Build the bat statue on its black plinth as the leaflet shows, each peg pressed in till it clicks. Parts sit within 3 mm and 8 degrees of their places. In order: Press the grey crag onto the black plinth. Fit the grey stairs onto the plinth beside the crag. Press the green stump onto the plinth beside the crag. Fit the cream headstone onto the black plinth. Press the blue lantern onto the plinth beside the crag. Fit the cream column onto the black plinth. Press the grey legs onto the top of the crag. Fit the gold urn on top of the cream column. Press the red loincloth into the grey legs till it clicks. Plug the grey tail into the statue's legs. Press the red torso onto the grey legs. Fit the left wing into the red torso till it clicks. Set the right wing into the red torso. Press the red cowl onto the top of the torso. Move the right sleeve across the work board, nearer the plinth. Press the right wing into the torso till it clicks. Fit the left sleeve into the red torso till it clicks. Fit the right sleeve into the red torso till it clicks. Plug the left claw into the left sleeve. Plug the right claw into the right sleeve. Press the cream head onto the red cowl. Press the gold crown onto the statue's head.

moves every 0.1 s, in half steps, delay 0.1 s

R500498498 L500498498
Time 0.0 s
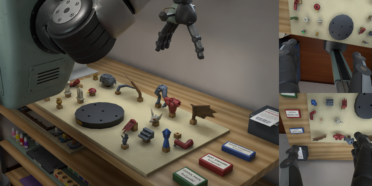C523 R535582537500600501426500568126t500425645i523574647m500574647r477574647e537492464 L440571580501600501574500433126t500576645i523426647m500426647r477426647e366487576

B499504499
B498514496
R496498498 B496528491
B494541487
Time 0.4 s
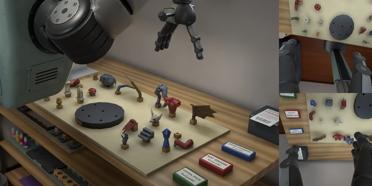C523 R533582538500600501427499568126t500425645i523574647m500574647r477574647e535492465 L439571581500600501573500432126t500576645i523426647m500426647r477426647e364487577

R487496506 L487502506 B492550485
B491556484
B491558483
B492555483
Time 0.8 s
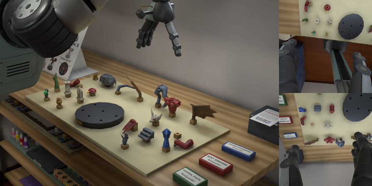C523 R516582546501600500430500572126t500425645i523574647m500574647r477574647e517492471 L424571594501600500570500429126t500576645i523426647m500426647r477426647e351487592

B493550484
B495541487
B496529491
B497516495
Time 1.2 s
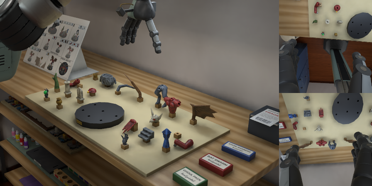C523 R503582554501600500433500575126t500425645i523574647m500574647r477574647e500492479 L413571605501600500567500426126t500576645i523426647m500426647r477426647e341487607

hold
hold
hold
hold
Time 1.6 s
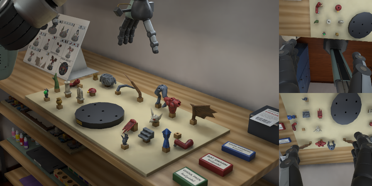C523 R503582553500600501434500575126t500425645i523574647m500574647r477574647e497492480 L413571605501600501566500425126t500576645i523426647m500426647r477426647e339486610

hold
hold
hold
hold
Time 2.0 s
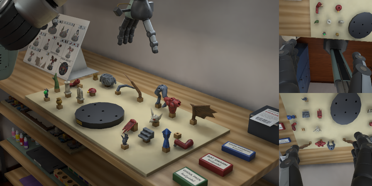C523 R502582554501600500434500575126t500425645i523574647m500574647r477574647e497492480 L412571606501600500566500425126t500576645i523426647m500426647r477426647e338487610

hold
hold
R498504498 L500504498
R498516498e500520504 L498516498e504518502
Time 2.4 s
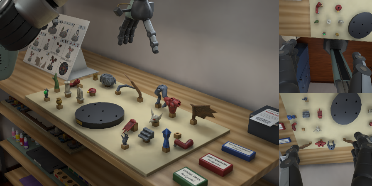C523 R502582554500600500434500575126t500425645i523574647m500574647r477574647e497492480 L412571606501600500566500425126t500576645i523426647m500426647r477426647e338487610

R498532498e500536504 L498532498e504536500
R500544496e500546504 L498544498e504544502
R500548498e502546504 L500548498e504542504
R500544496e502544504 L500544496e504542502
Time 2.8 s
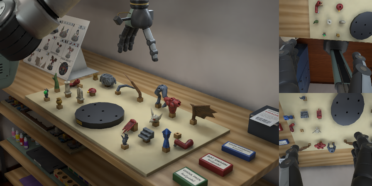C523 R502590554501600500434500575126t500425645i523574647m500574647r477574647e497499481 L412580606501600500566500425126t500576645i523426647m500426647r477426647e338493610

R500534496e498540502 L500534496e504540500
R498518498e496530502 L500518496e502530496
Re496512504
hold
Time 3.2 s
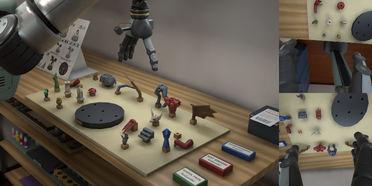C523 R502597554500600500434500575126t500425645i523574647m500574647r477574647e497507480 L412586606501600500566500425126t500576645i523426647m500426647r477426647e338501610

R500500496
hold
hold
R500498498 Li500498499r500498499
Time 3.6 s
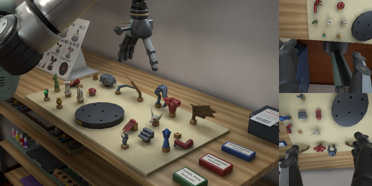C523 R502597554500600500434500575126t500425645i523574647m500574647r477574647e497507480 L412586606501600500566500425126t500576645i523426647m500426647r477426647e338501610

Li500491496r500491496
Li500483491r500483491
Li500481489r500481489
Li500481487r500481487
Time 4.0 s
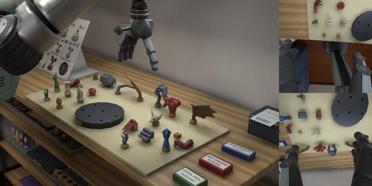C523 R502597554500600500434500575126t500425645i523574647m500574647r477574647e497507480 L412586606501600500566500425126t500576645i523415641m500426647r477415641e338501610

Li500486490r500486490
hold
Li500496497r500496497
hold
Ri500502499r500502499
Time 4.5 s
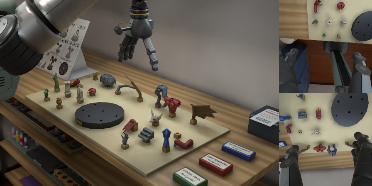C523 R502597554501600500434500575126t500425645i523574647m500574647r477574647e497507480 L412586606501600500566500425126t500576645i523397629m500426647r477397629e338501610

Ri500510496r500510496
Ri500517491r500517491
Ri500516492r500516492
Ri500516490r500516490
Ri500513491r500513491
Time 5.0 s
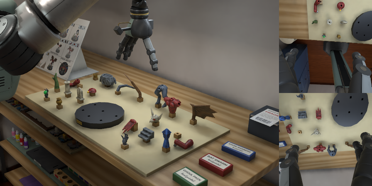C523 R502597554501600500434500575126t500425645i523588640m500574647r477588640e497507480 L412586606501600500566500425126t500576645i523397629m500426647r477397629e338501610

Ri500510492r500510492
Ri500504496r500504496
Ri500503497r500503497
Ri500502498r500502498 L498498498
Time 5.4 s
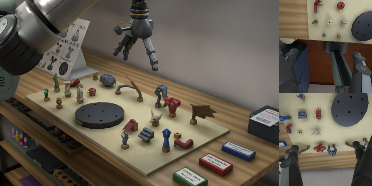C523 R502597554500600500434500575126t500424645i523601631m500574647r477601631e497507480 L412586606501600500566500425126t500576645i523397629m500426647r477397629e338501610

L496498502500498500500
L495496507500494498500
L493494511500490496500
L488494516500488496500e483502496
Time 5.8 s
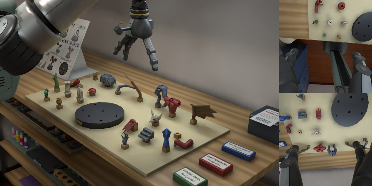C523 R502597554500600500434500575126t500424645i523602629m500574647r477602629e497507480 L412586607501600500568499427126t500576645i523397629m500426647r477397629e337502610

L484492522500484496500e479500494
L483490526501480494500e473504495
L479490531499476492500e467508496
L476490535497474492500e463512496
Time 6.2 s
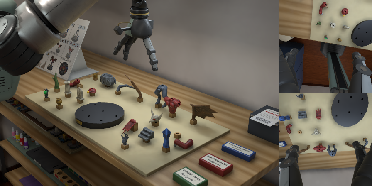C523 R502597554500600500434500575126t500424645i523602629m500574647r477602629e497507480 L409584612505600500576496435126t500576645i523397629m500426647r477397629e331503609

L472492537497472492500e459516497
L468494540497468490500e453520495
L466496540495466489500e451524496
L464498538492466487500e449528496
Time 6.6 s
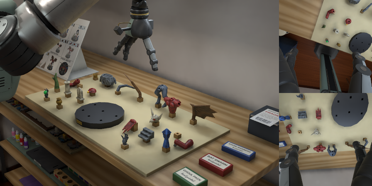C523 R502597554500600500434500575126t500424645i523602629m500574647r477602629e496507480 L403583620512599499588489454126t500576645i523397629m500426647r477397629e321507608

L464504538490464487500e449534496
L464508536488462487500e451540498
L465514532486462487500e454546499
L469520530484464486500e456552501
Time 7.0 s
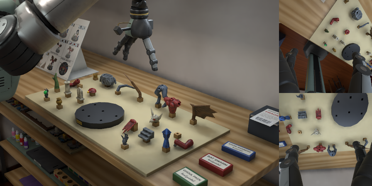C523 R502597554500600500434500575126t500424645i523602629m500574647r477602629e497507480 L396584629523597495595476480126t500576645i523397629m500426647r477397629e309515607

L475526525482464486500e460558503
L480532518480466486500e468564506
L487540514478466486500e473568507
L499544508477470489500
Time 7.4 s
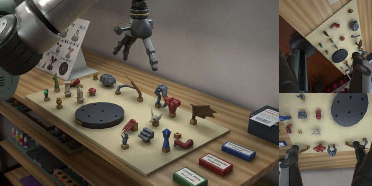C523 R502597554500600500434500575126t500424645i523602629m500574647r477602629e497507480 L390590635536593489593465511126t500576645i523397629m500426647r477397629e299529608

L508548503473474489500
L520552496471476489500e498576518
L531552488473478491500e508578521
L542552481473482495500e523578528
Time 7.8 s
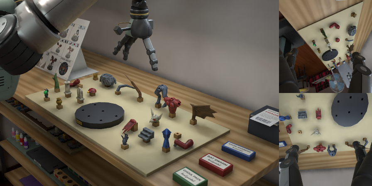C523 R502597554500600500434500575126t500424645i523602629m500574647r477602629e497507480 L393601637547586479585462537126t500576645i523397629m500426647r477397629e296545611

L551550474471486497500e534578532
L561548467472490499500e544572533
L568542464476494501500e554560534
L574538459478496503500e563550537
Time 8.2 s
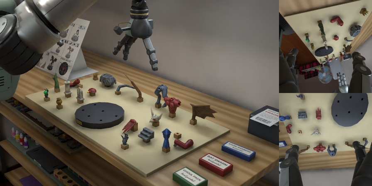C523 R502597554501600500434500575126t500424645i523602629m500574647r477602629e497507480 L404612632552578467579470554126t500576645i523397629m500426647r477397629e303560617

L574534457481498506500e568538534
L575528453485502510500e576526533
L571524454487504512500e582518533
L569520454492504515500e584510527
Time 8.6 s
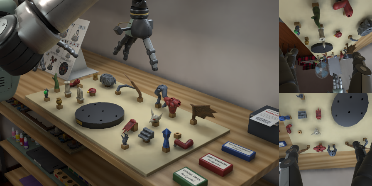C523 R502597554501600500434500575126t500424645i523602629m500574647r477602629e497507480 L421620623549575455580483558126t500576645i523397629m500426647r477397629e317569624

L563518456496504517500e586494526
L558514459500504518500e583484521
L552512464504504518500e585474520
L543510473508502519500e580468515
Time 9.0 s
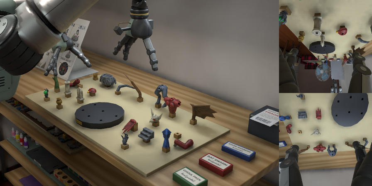C523 R502597554501600500434500575126t500424645i523602629m500574647r477602629e497507480 L435625614537579451583495556126t500576645i523397629m500426647r477397629e335568630

L538506480510502519500e578464509
L531504486514502518500e573458506
L526502495516500520500e573452502
L521500504518498520500e566446498
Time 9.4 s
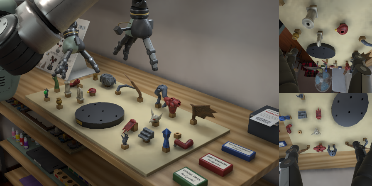C523 R502597554501600500434500575126t500424645i523602629m500574647r477602629e497507480 L443627610524587456584503554126t500576645i523397629m500426647r477397629e351560632

L517496510520496518500e560444493
L512494517522496516500e553450490
L509490523522496514500e547452489
L505488526522494514500e545448485
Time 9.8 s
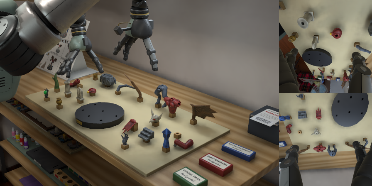C523 R502597554501600500434500575126t500424645i523602629m500574647r477602629e496507480 L447627613513595470582507557126t500576645i523397629m500426647r477397629e364548630

L503486526521494512500e540452483
L503484528519494510500e534458484
L501482528517494508500e530464484
L499482526517494508500e524468485
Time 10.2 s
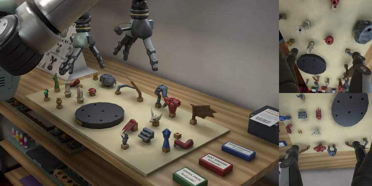C523 R502597554501600500434500575126t500424645i523602629m500574647r477602629e497507480 L448624619506599485579505562126t500576645i523397629m500426647r477397629e371538627

L497484523515494506500e522470485
L498484520513496505500e518472486
L498486516510498503500e517480488
L497490510508498503500
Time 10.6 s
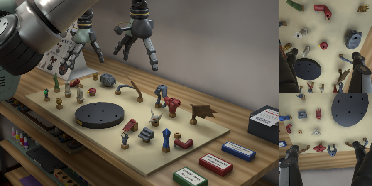C523 R502597554501600500434500575126t500424645i523602629m500574647r477602629e497507480 L448621626501600496576501565126t500576645i523397629m500426647r477397629e375531624

L499494506506498501500
hold
L498498498
hold
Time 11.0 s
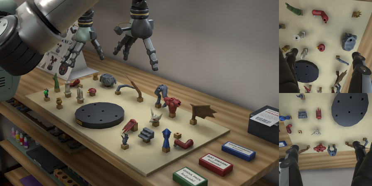C523 R502597554500600500434500575126t500424645i523602629m500574647r477602629e496507480 L447620628500600501575499566126t500576645i523397629m500426647r477397629e376529623

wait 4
L497496494
hold
hold
hold
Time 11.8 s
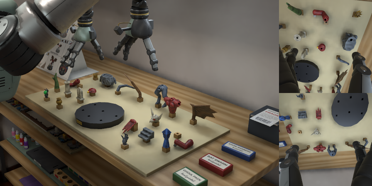C523 R502597554500600500434500575126t500424645i523602629m500574647r477602629e496507480 L447619627500600501575499566126t500576645i523397629m500426647r477397629e375529623

R500502482504500498500t500502500m500498500 L509492507t500498500m500503500e519488490
R500508466505500493500t500506500m500494500 L522490518t500494500m500506500e532480482
R502526449507500491500t500509500m500491500 L535500528t500491500m500509500e546496483
R503544439509500491500t500510500m500490500 L545520539t500490500m500510500e560516483
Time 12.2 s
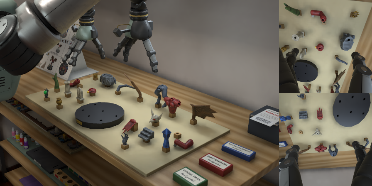C523 R502598551503600502434500575126t500427645i523602629m500571647r477602629e498507476 L450619629500600500575500566126t500573645i523397629m500429647r477397629e378527622

R503558435511500489500t500510500m500490500 L551538544t500490500m500510500e569536484
R503564435513500488500t500508500m500490500 L551548544t500492500m500510500e573552484
R501568436511500489500t500507499m500489499 L543552539t500493500m500511500
R501568437511500489500t500506499m500489499e534560442 L534548532t500494500m500511500
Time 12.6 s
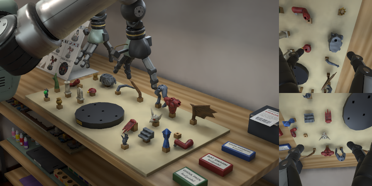C523 R503610537511599510434500575102t500438646i523602629m500558647r477602629e504512461 L461626639500600500575500566102t500562646i523397629m500442647r477397629e392533618

R501570437511500487500t500506500m500489500e539582439 L523542522t500494499m500511500
R503572439511500487500t500507500m500489500e533584440 L511534511t500493499m500511500
R502568449511500489500t500508500m500489500e522574449 L504518504t500492499m500504500
R501562460509500491500t500509500m500495500e517572454 Lt500492500m500505500
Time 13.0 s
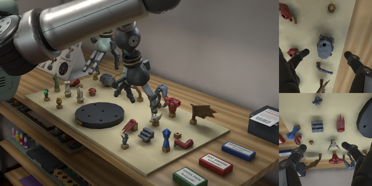C523 R505626525520596518434500575083t500445645i523602629m500545647r477602629e511528448 L467635644500600500575500566082t500555645i523397629m500455647r477397629e400541615

R503550471505500493500t500509499m500495500e511558471 Lt500491500
R504538483503500494500t500509499m500496500e508544481 Lt500498500m500501500
R501520494t500509500m500496500 Lt500493500i500502501m500515498r500502501
Rt500509500 Lt500502500i500501500m500501500r500501500
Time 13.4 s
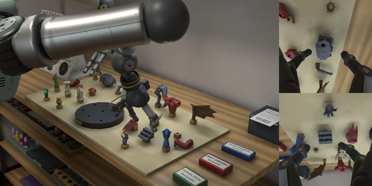C523 R506638518526594523434500575066t500454645i523602629m500538646r477602629e514540440 L467636644500600501575499566070t500547645i523397629m500459647r477397629e400542615

R498498500i500498502m500486498r500498502 Lt500498500i500499499r500499499
Rt500501500i500501500m500499500r500501500 Lt500497500
Rt500502500 Lt500496500
hold
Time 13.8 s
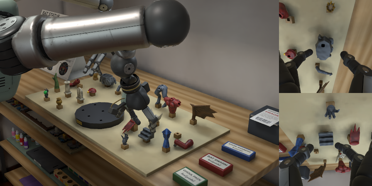C523 R506639518526594523434500575050t500462645i523602630m500529646r477602630e514541440 L467636644500600501575499566067t500545645i523397629m500461647r477397629e400542615

R496498500 L496498500
R496496500
R496496500
hold
